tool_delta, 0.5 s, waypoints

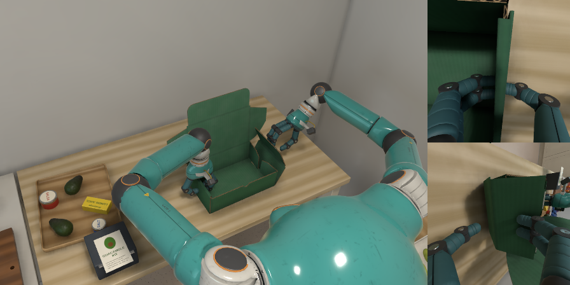R 245 919 1007, -59 73 -34, -64 -68 -36, 58, tips 0 -38 138, 12 37 139, -12 37 139. L -22 998 857, 1 100 0, -87 1 -49, 4, tips 0 11 129, 12 -10 130, -12 -10 129. Base. Camera 1028, 2 67 74, 100 -3 0

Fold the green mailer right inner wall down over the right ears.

R500535556501500500503t500500500i500501500m500503500 L500500502500500500496t500483489i500514492m500512492
